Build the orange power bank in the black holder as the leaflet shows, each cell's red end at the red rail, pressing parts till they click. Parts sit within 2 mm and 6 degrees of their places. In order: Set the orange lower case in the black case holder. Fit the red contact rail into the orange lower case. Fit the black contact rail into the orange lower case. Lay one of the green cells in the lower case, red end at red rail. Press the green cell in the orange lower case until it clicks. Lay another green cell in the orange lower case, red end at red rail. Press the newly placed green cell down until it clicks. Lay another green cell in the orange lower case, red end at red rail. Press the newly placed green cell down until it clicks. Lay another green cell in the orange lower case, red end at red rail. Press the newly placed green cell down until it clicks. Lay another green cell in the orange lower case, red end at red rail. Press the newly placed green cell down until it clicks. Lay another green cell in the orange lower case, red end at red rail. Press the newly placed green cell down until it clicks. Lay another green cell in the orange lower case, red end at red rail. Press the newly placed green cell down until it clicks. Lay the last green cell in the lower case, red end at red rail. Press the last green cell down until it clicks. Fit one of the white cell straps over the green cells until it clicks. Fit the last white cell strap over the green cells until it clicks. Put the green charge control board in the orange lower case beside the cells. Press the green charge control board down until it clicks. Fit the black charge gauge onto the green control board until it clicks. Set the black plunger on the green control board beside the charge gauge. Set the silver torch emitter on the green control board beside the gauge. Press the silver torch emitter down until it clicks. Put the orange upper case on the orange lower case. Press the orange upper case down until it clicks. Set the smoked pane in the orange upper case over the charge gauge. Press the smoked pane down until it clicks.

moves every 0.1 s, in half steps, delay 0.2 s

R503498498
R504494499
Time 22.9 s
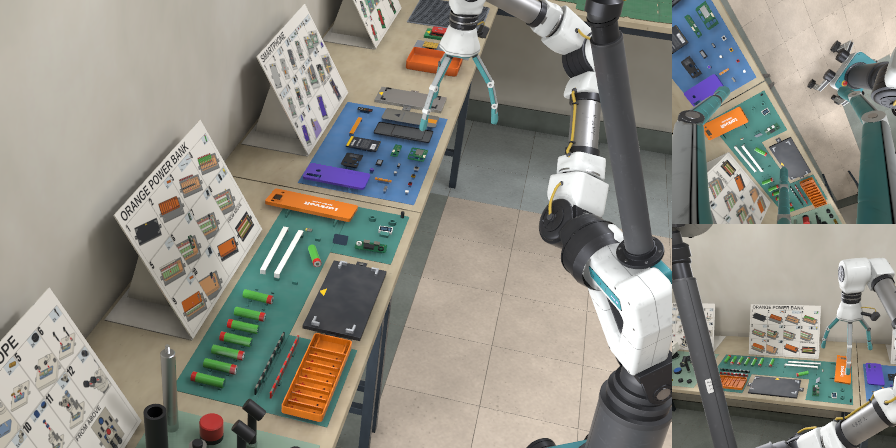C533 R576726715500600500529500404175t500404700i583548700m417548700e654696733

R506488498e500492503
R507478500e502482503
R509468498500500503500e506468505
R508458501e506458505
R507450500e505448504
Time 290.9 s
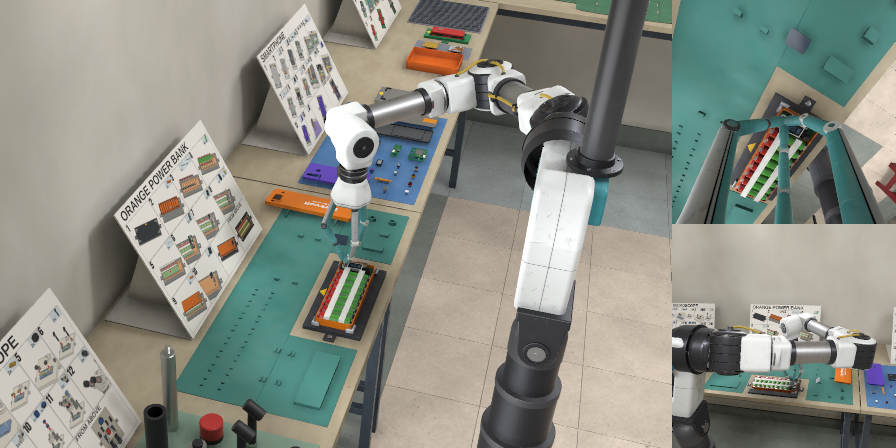C533 R523794669500600500596500474000t500495699i504503700m495503700e598708715

R525508486t500510496i486491493m513492494
R511510492t500511496i484490493m515492494
R504508495t500512495i483490492m516491493
R502504496t500513495i482489491m517490492
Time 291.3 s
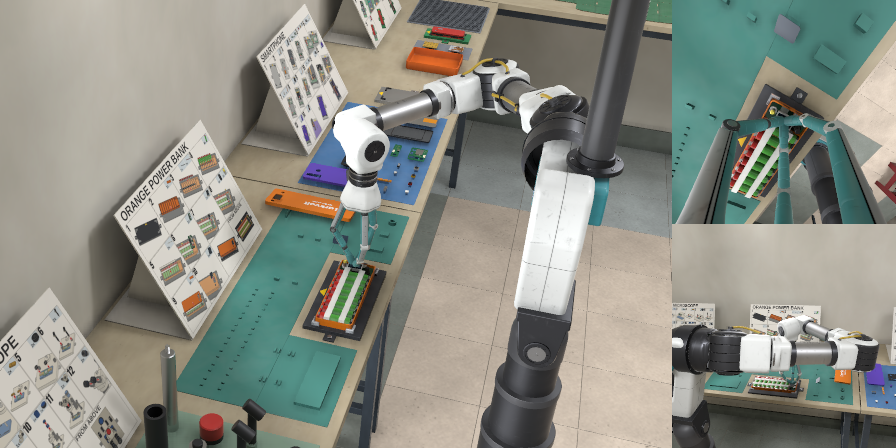C533 R527795667500600500596500474000t500495699i504503700m495503699e600708716

Rt500506498i491494496m508496497
Rt500503499i494496498m505497498
Ri494497498
Rm505497498
Rm505497498
R502508496t500511496i486492494m513493494
R502512496t500521490i473484485m526485486
R502518496t500522490i471484485m527485485
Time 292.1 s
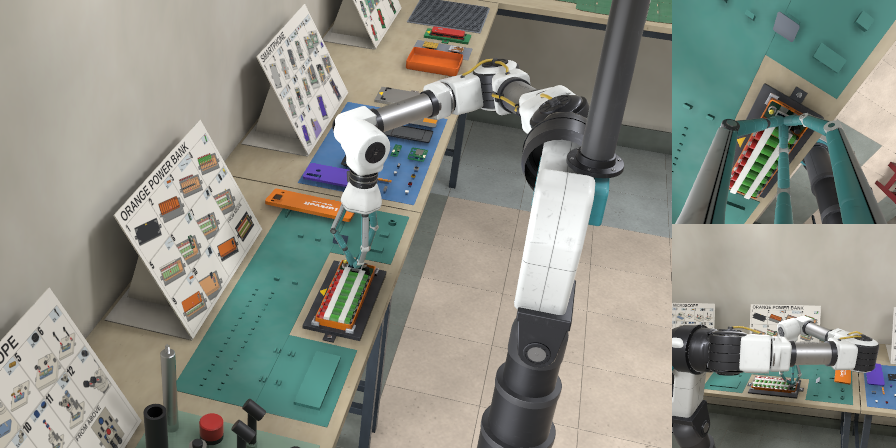C533 R528795667500600500596500474000t500494699i504502699m495502699e600708716

R500522497t500523490i470483484m529484485
Rt500523490i469482484m529484484
Rt500524489i468482483m531483483
R500514497t500525489i467481482
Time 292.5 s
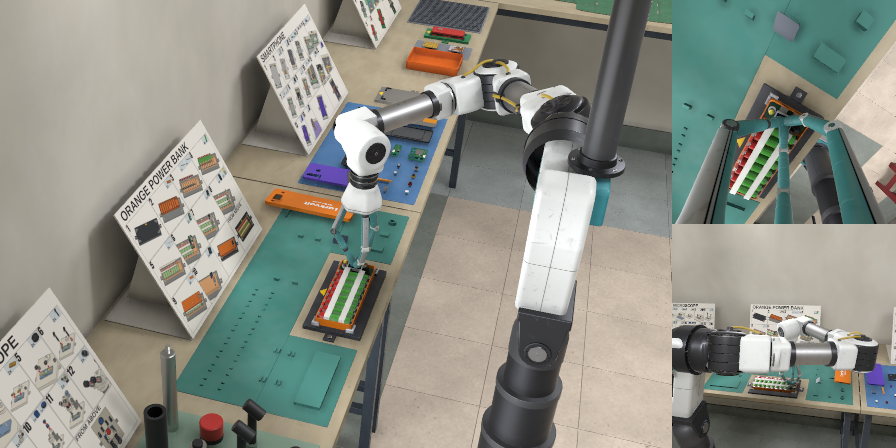C533 R528795667499600500596501473000t500496698i504502698m496502698e600708716

R500506497t500526488i466480481m533482482
R500500497t500527487i465480479m534481480
R502496496t500528486i464479478m535480479
R502498496t500529486i463478477m536479478
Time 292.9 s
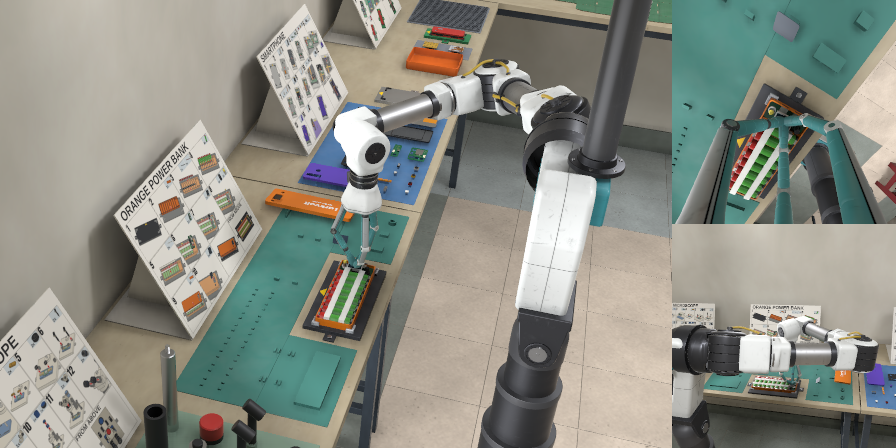C533 R528795667500600500596500474000t500496698i503502699m496502698e600708716

R502502496t500530486i462477476m538479477
Rt500530485i461476475m539478476
Rt500531484i460476474m540478475
Rt500532484i458475473m541477474
Rt500533483i458475472m542477473
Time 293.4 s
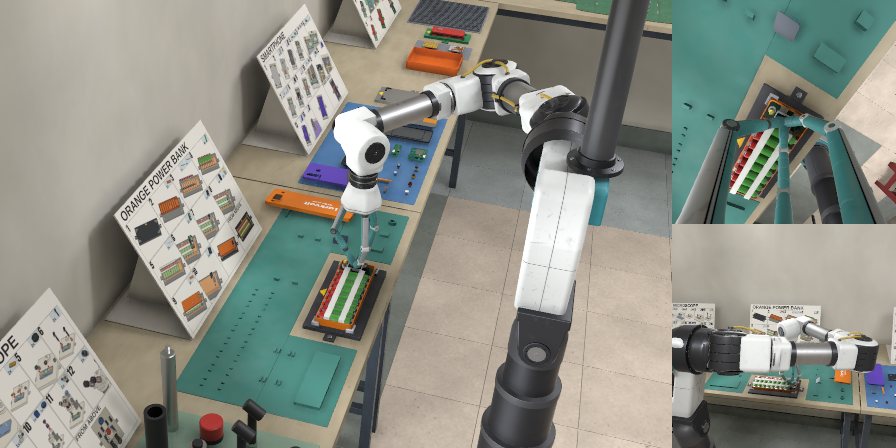C533 R528795667500600500596500474000t500497698i503503698m496502698e600708716

Rt500525487i465480479m534482480
R500500500500502500500t500517492i475485487m524487487
R495486516498514501500t500509497i485492494m514493494
R486474541496532501500t500504499i491495497m508496497
R471472577493556500500t500488502i506503501m493504501
R459482609492574499500t500459503i535520503m466520503
R452492632492588499500t500443501i553531501m448531501
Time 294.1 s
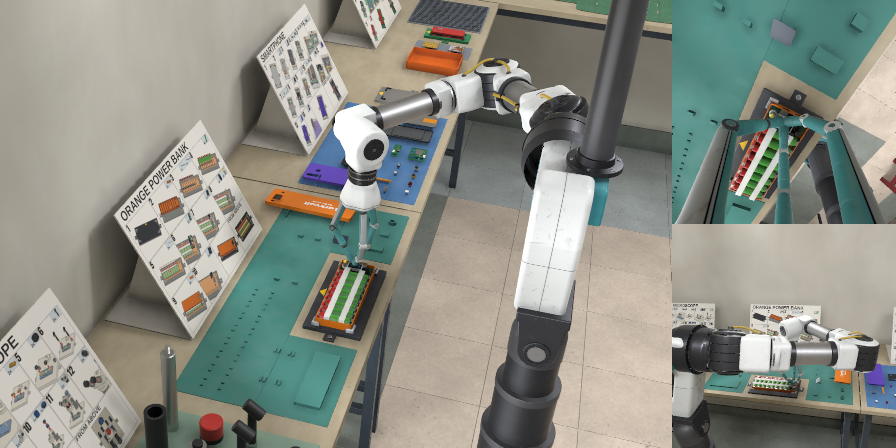C533 R526793671499600498593500463000t500494698i504503699m495502699e603706716

R449496641489594498500t500454499i545526499m457525499
R447496643489596498500t500478498
R446496644489596496500t500494499i506503498e476498498
R446498644490596493500m499501500e462508493
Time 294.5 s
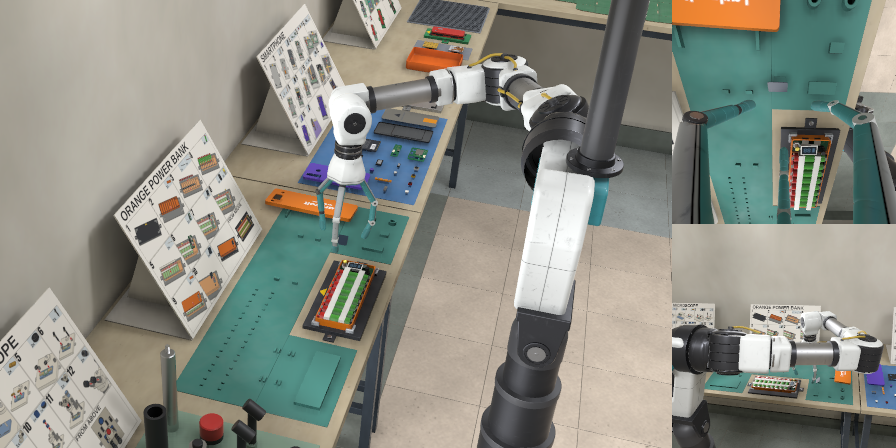C533 R517792693499600492562495421117t500434700i556533701m444532700e604705717

R446498641490594493500t500501500e450510490
R454498628490586493500m501500500
R460498610491576492500
R468502584492558493500t500501500i499499500m501499500
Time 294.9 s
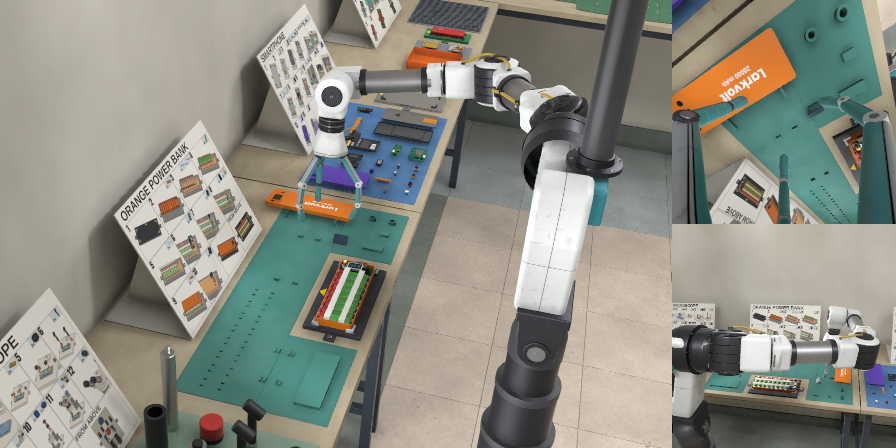C533 R507792718497599486508486401123t500432699i558534700m441534700e596707715

R477508560496544495500
R487506532
R497502512502512499500
hold
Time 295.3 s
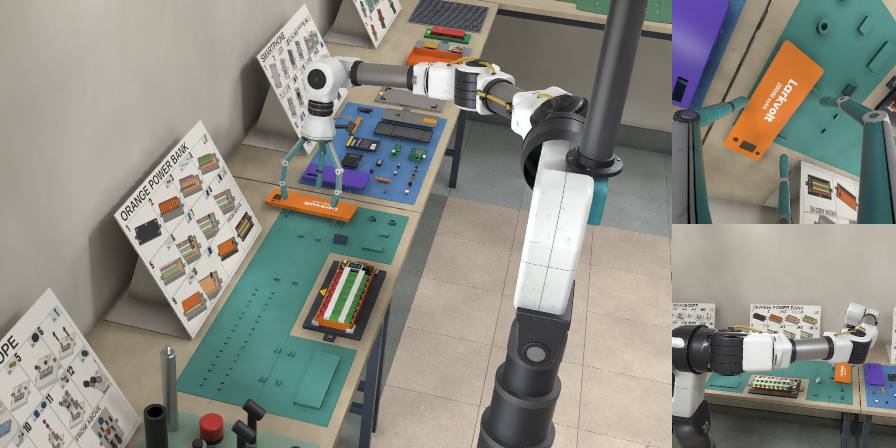C533 R501793733496598482473481405121t500433699i557533700m442533700e587709713

hold
hold
hold
hold
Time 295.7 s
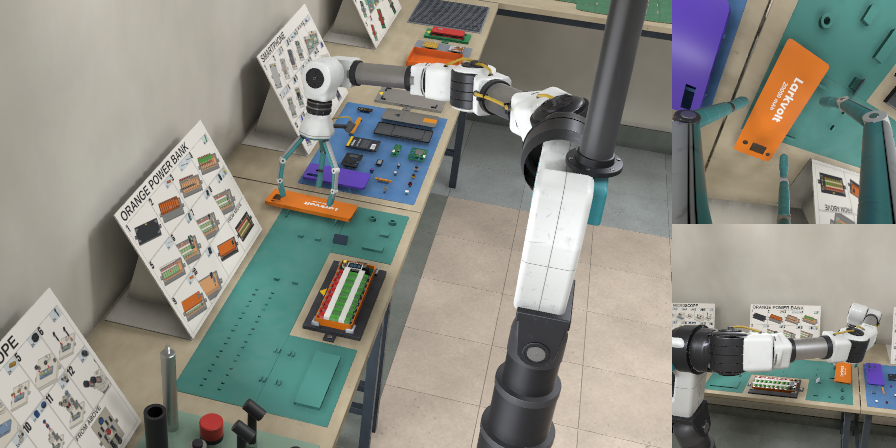C533 R501793734496598482470482406121t500433699i557533700m442533700e587709713

hold
R500502487512498499500
R500508480520498497500
R499516478520498497500
R500522487
